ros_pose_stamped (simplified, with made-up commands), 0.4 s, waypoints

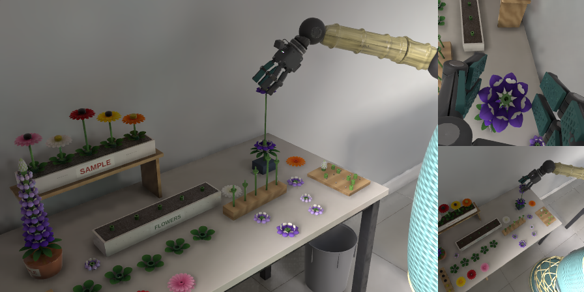R 796 98 329, 19 68 -70, 96 -28 0, 68. Camera -431 1015 863, 77 -46 -45, -52 -85 -2
pose: {position: {x: 0.7961, y: 0.0975, z: 0.3290}, orientation: {x: -0.738, y: -0.555, z: -0.306, w: 0.232}}
gripper: {position: 0.0677}

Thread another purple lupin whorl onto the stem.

pose: {position: {x: 0.7950, y: 0.0978, z: 0.2511}, orientation: {x: -0.738, y: -0.555, z: -0.306, w: 0.232}}
gripper: {position: 0.0676}
